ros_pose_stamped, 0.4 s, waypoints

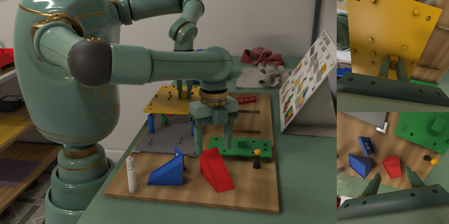R 497 -314 901, 0 -1 -100, 88 47 0, 68. L 391 18 918, 0 0 -100, 100 -7 0, 19. Base. Camera 523 -1142 1338, -15 91 -38, 99 14 -4
right_pose: {position: {x: 0.4974, y: -0.3143, z: 0.9009}, orientation: {x: 0.513, y: 0.859, z: -0.004, w: 0.003}}
right_gripper: {position: 0.0679}
left_pose: {position: {x: 0.3908, y: 0.0177, z: 0.9184}, orientation: {x: 0.732, y: 0.681, z: -0.001, w: 0.000}}
left_gripper: {position: 0.0193}
base: {forward: 0.0000, left: 0.0000, turn_left: 0.000}

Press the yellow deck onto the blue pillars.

right_pose: {position: {x: 0.4967, y: -0.3134, z: 0.8850}, orientation: {x: 0.513, y: 0.858, z: -0.004, w: 0.004}}
left_pose: {position: {x: 0.3896, y: 0.0188, z: 0.9140}, orientation: {x: 0.732, y: 0.681, z: -0.001, w: 0.000}}
left_gripper: {position: 0.0000}
base: {forward: -0.0001, left: 0.0000, turn_left: 0.000}
